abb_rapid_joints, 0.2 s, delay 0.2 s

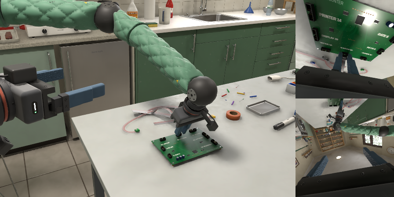R joints 20 40 3 124 -88 56 -25, 707 -280 359, 56 83 -8, -83 56 -1, 110. L joints 88 14 -108 62 -87 97 -7, 916 89 36, -24 35 -91, -82 -58 -1, 16. Torso joints 664. Camera 882 -697 536, -10 90 -43, 99 11 1
T_ROB_R: MoveAbsJ [19.9,40.3,3.3,124.5,-88.4,55.7,-24.6], vmax, fine, tool0;
T_ROB_R: g_MoveTo 110.0;
T_ROB_L: MoveAbsJ [87.6,14.3,-108.1,61.9,-87.1,96.7,-7.4], vmax, fine, tool0;
T_ROB_L: g_MoveTo 16.0;
Set_torso [664.4];

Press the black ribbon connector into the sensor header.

T_ROB_R: MoveAbsJ [19.9,40.2,3.2,124.4,-88.5,55.7,-24.6], vmax, fine, tool0;
T_ROB_L: MoveAbsJ [86.8,9.9,-110.3,54.9,-86.4,103.2,-10.5], vmax, fine, tool0;
T_ROB_L: g_MoveTo 0.2;
